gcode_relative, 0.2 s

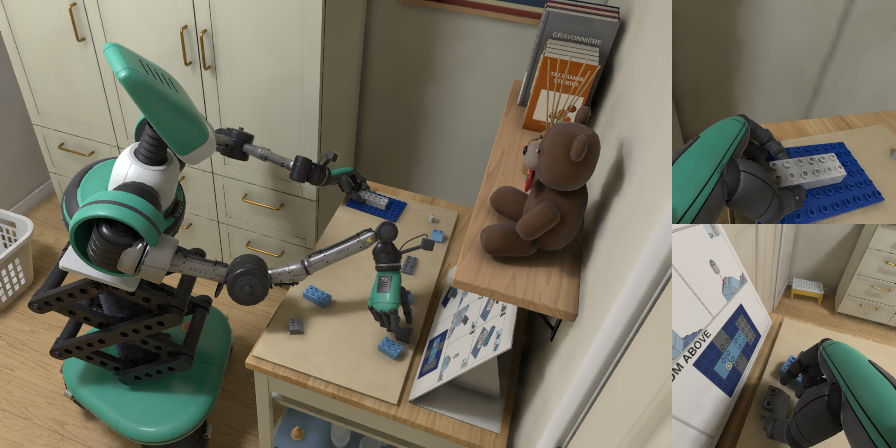R 745 -232 41, 43 -14 -89, -34 -94 -2, 23, tips 16 21 124, 15 74 125, 6 44 74, -10 40 66, -22 39 60. L 636 263 29, 72 -24 -65, -34 -94 -4, 17, tips 19 -25 124, 16 -69 126, 7 -45 62, -10 -43 56, -22 -42 51. Base. Camera 602 -1080 1057, -3 76 -65, 100 7 5

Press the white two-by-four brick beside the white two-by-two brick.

T1 G91 G1 X3.9 Y-1.3 Z-8.5 A0.0 B0.0 C0.0 S17.8
T1 M100 (thumb) 0.0 1.8 0.0
T1 M100 (index) 0.1 -2.8 0.0
T2 G91 G1 X-0.6 Y0.2 Z2.9 A0.0 B0.0 C0.0 S20.9
T2 M100 (thumb) -0.7 5.4 0.3
T2 M100 (index) 0.0 -4.1 0.0
T2 M100 (middle) 0.0 0.5 1.5
T2 M100 (ring) 0.1 0.6 1.1
